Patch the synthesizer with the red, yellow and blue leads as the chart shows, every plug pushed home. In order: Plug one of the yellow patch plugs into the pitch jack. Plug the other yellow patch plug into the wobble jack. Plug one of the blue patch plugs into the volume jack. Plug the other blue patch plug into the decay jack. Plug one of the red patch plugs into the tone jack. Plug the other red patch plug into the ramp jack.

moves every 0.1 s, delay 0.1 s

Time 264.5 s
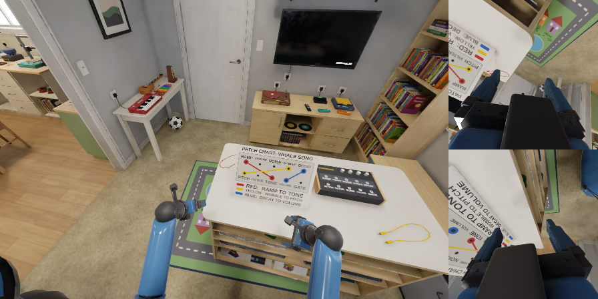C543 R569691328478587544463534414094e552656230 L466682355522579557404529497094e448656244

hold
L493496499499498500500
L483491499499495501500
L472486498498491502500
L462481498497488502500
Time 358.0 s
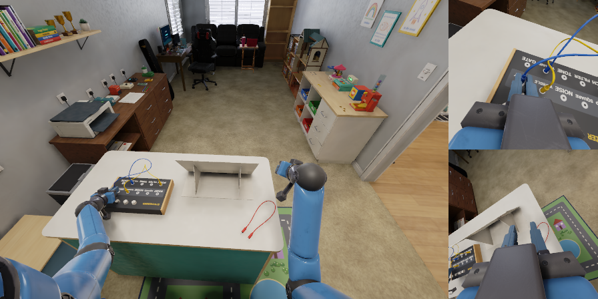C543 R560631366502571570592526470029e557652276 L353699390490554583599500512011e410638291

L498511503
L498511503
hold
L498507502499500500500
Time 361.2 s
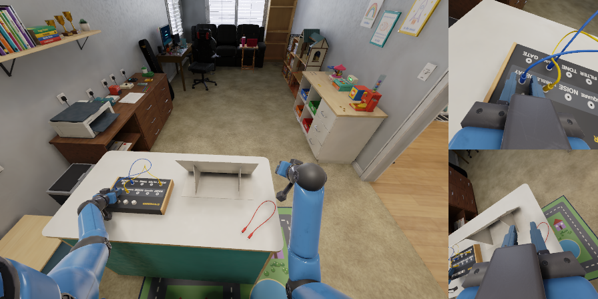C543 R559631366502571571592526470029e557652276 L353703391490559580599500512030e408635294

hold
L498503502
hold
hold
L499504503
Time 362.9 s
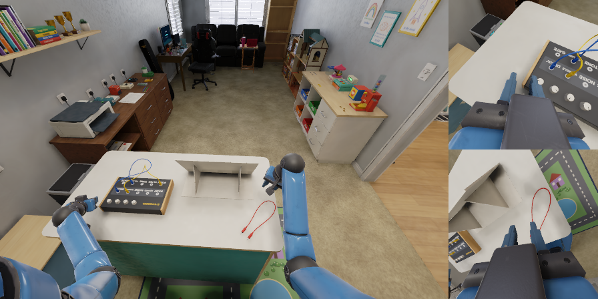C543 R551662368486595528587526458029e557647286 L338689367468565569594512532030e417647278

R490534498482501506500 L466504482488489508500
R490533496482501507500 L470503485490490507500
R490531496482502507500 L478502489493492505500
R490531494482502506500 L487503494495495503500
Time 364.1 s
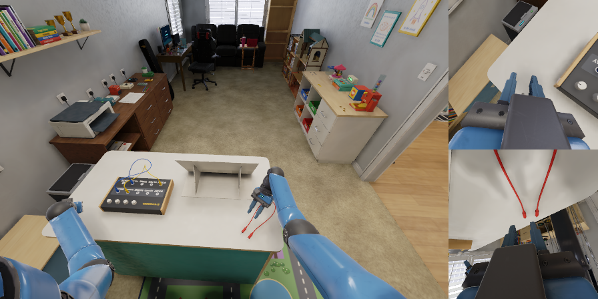C543 R535702353457579456573502432029e558633306 L320689357447571546583532546030e413644282

hold
R500505504500500500500
hold
hold
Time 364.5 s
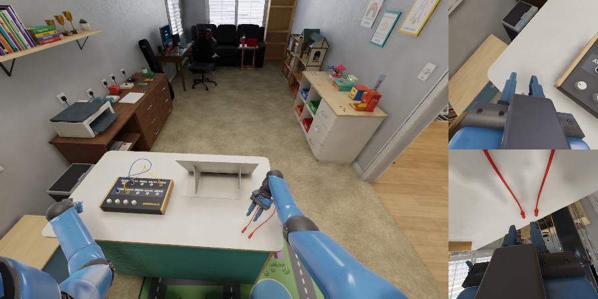C543 R534704352456577454572500431029e558632308 L320689357447571546583532546030e413644282

hold
hold
R500506506
R501507506
hold
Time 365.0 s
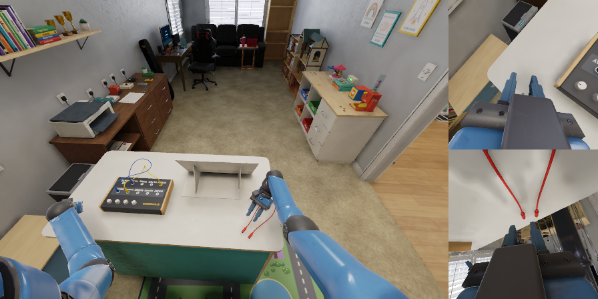C543 R534704352456577454572500431029e558631308 L320689357447571546583532546030e413644282

R500505506
hold
hold
R491515496
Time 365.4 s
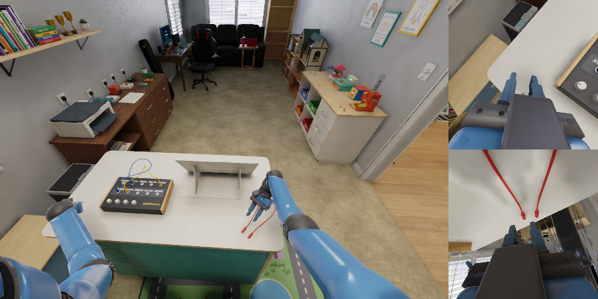C543 R534705352456577454572500431029e558631309 L320689357447571546583532546030e413644282

R482526487
R481529485499499501500
R485527490
R492523496500500500500
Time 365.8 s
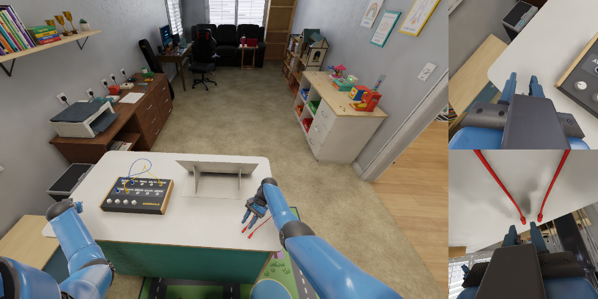C543 R528713346456576453573500432029e555634305 L320689357447571546583532546030e413644282

R497518502
R499512505
hold
hold
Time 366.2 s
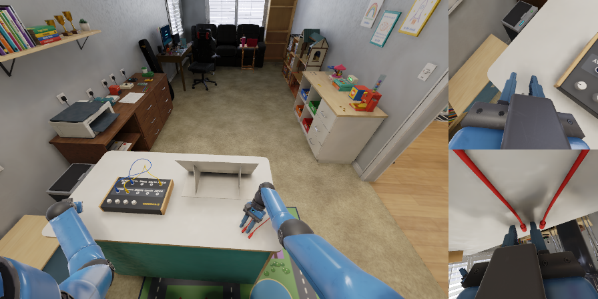C543 R526718344456577453573500432029e554633306 L320689357447571546583532546030e413644282

R500507506
R500508506
hold
hold
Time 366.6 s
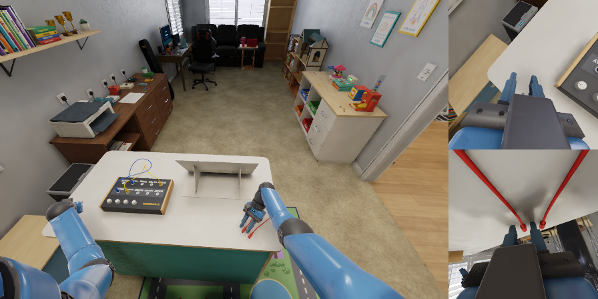C543 R526718344456577453573500432030e554633307 L320689357447571546583532546030e413644282

R500509506501500500470
hold
hold
hold
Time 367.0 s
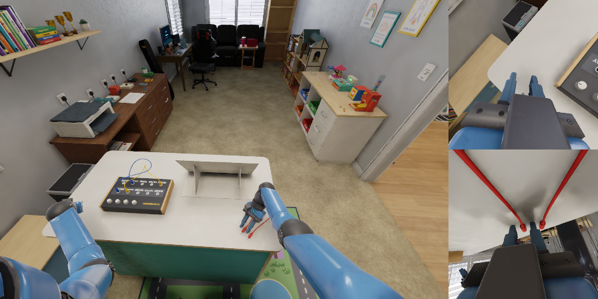C543 R527718344456577453573500432023e554633307 L320689357447571546583532546030e413644282

hold
R498509508500500500500
hold
hold
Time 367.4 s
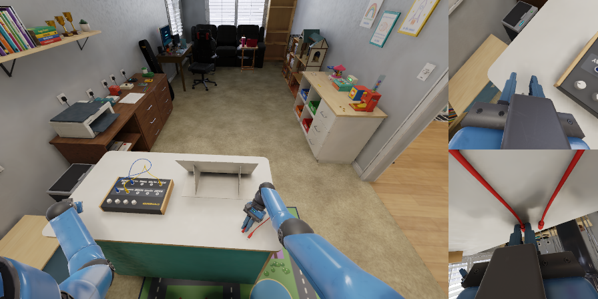C542 R527718344456577453573500432010e554633307 L320689357447571546583532546030e412644282

hold
hold
R498498506501500500500
R497488506502498500500
R496486505507495499500 L499502502
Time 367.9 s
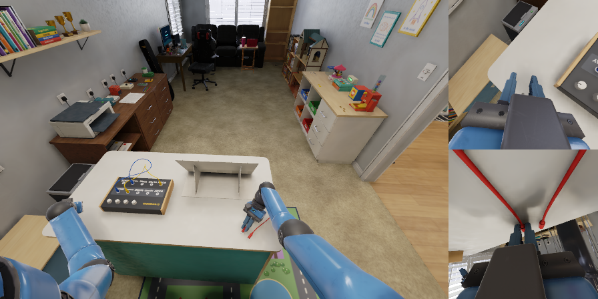C543 R526717344456577454573500432010e554635305 L320689357447571546583532546030e412644282

R495489506511492498500
R495492506513491497500
R495494507514490497500
R495495506514490497500
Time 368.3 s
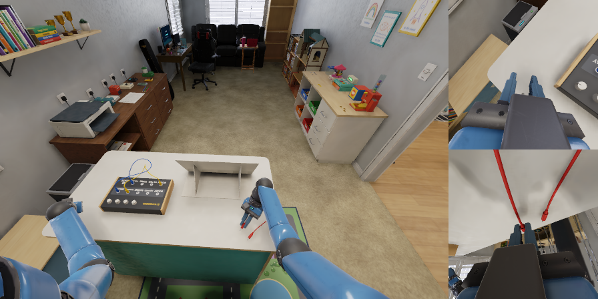C543 R524710346463585462580508440010e552642294 L320689357447571546583532546030e413644282

R495495507515491497500
R495495507515492498500
R495495506514491498500
R495495506514491497500
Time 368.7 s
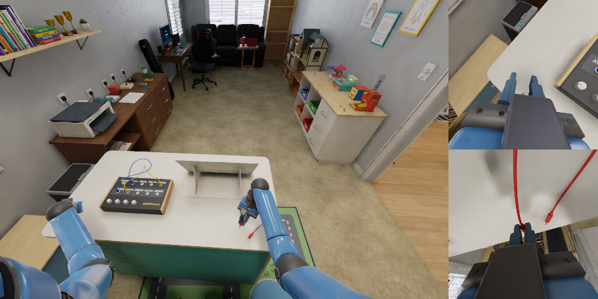C543 R522707348472593478588516455010e550648285 L320689357447571546583532546030e413644282

R494495506515492497500
R495495506515492497500
R495495506515492497500
R495495506515492497500
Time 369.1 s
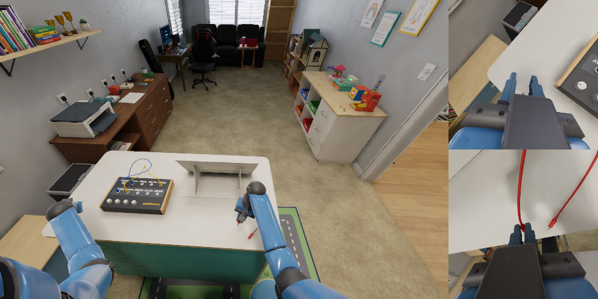C543 R520703350478597497594520472010e549651277 L320689357447571546583532546030e413644282

R495494505515491497500
R495494505515491497500
R495494505514492497500
R496496505511494497500
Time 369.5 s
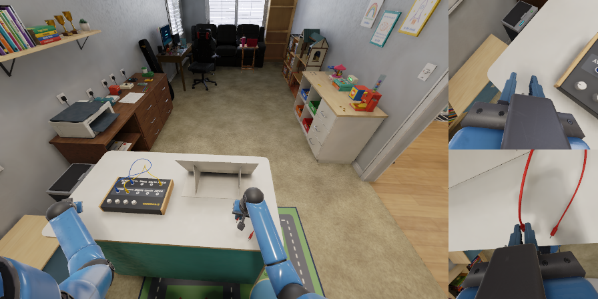C543 R518700351482597517597520489010e550654268 L320689357447571546583532546030e413644282

R497498503508496498500
hold
R500502502501499500500
hold
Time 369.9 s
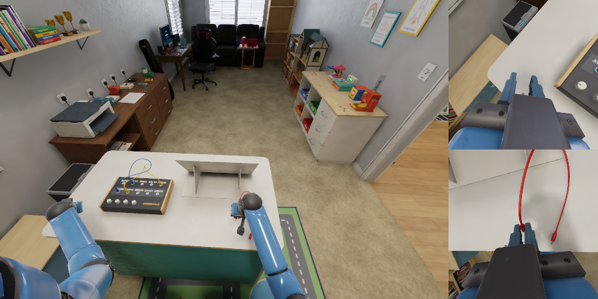C543 R517698352483595528598518498010e550655264 L320689357447571546583532546030e413644282

hold
hold
B500501500
B502507500
B506518500
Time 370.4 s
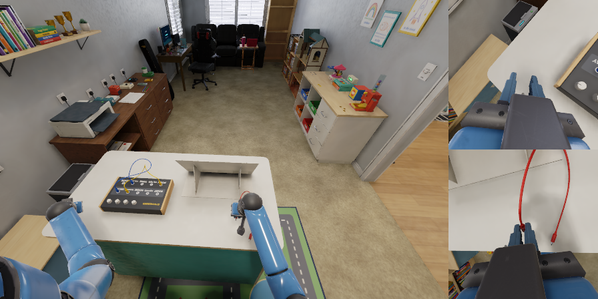C543 R516698352483595528598518499010e550655264 L320689357447571546583532546030e412644282

B510531500
B513542500
B516550500
B517554500
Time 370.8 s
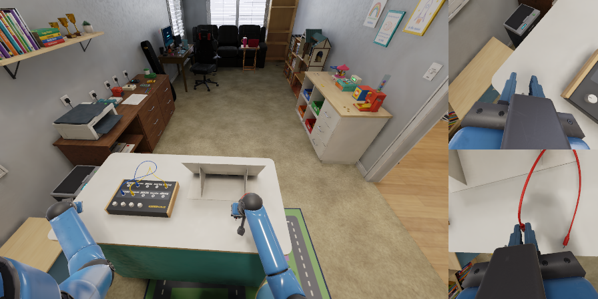C542 R516698353482594528598519499010e548655264 L319688357446571546583533546030e410644283

B517555500
B518553500
B518546500
B514538500
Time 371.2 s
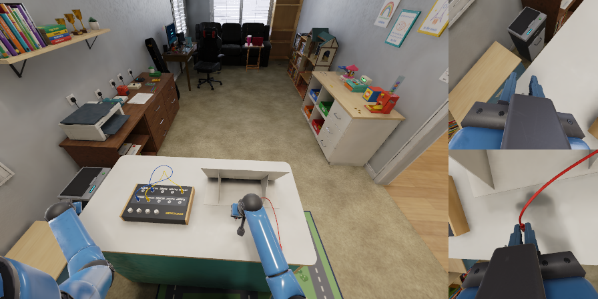C543 R517698349483595527598518498010e551655258 L320690354447571546583532545030e414645277

B508527500
B503515500
hold
B499501500
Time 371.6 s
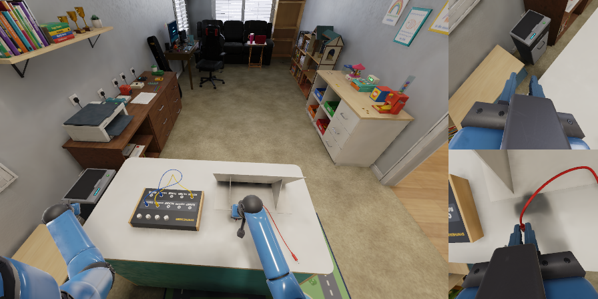C543 R517698347484595527598517499010e552655255 L321691352447572546583532546030e415645274

hold
B501502500
B501504500
B501505500
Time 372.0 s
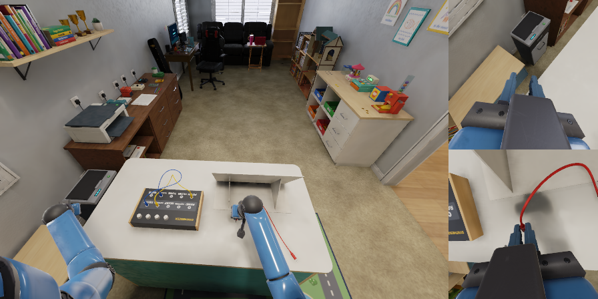C543 R516698347483595528598519499010e549656256 L319689352447571546583533546030e412645275

B502506500
B502506500
B502506500
B502506500
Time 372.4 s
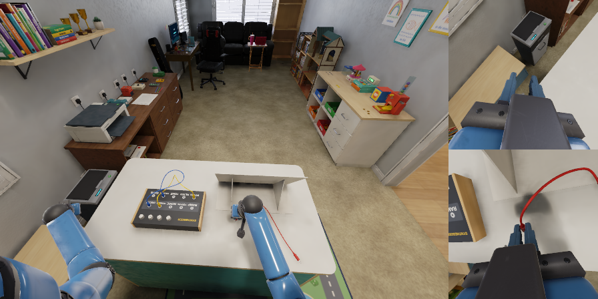C543 R516698348483595528598518499010e551656256 L320690352447571546583532546030e414645275

B503508500
B503509500
B503509500
B502509500
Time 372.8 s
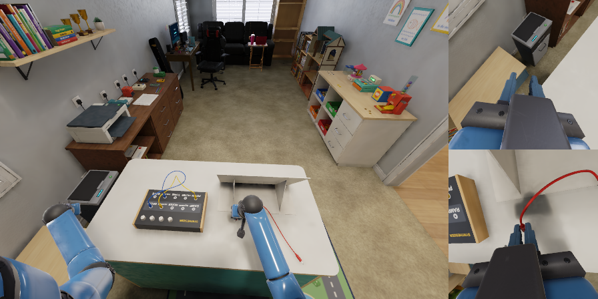C543 R516698347483595528598518499010e550656256 L320689352447571546583533546030e412645275

B502509500
B503510500
B504510500
B503510500
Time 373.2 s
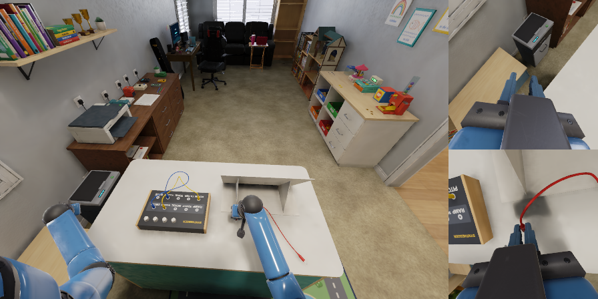C543 R516698347483595528598518499010e550656256 L320690352447571546583532546030e413645275

B503510500
B503510500
B503510500
B503510500
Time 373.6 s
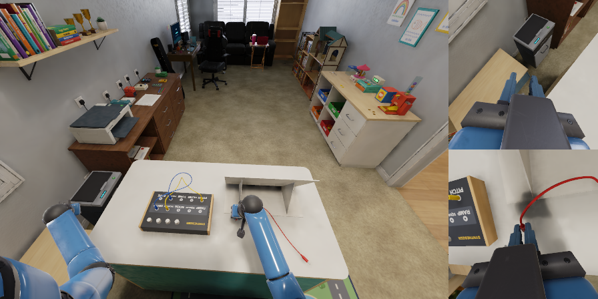C543 R516698347483595528598518499010e551656256 L320690352447571546583532546030e413645275

B503509500
B503509500
B503509500
B503508500
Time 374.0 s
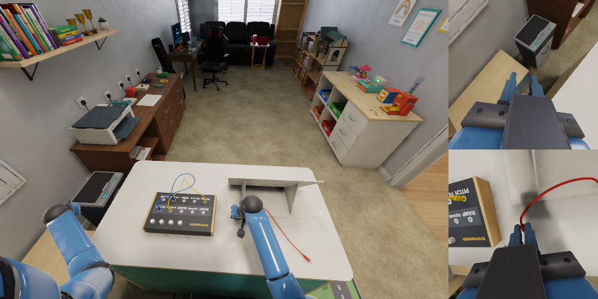C543 R516698347483595528598518499010e550656256 L320689352447571546583532546030e413645275

B502507500
B502507500
B502507500
B502506500
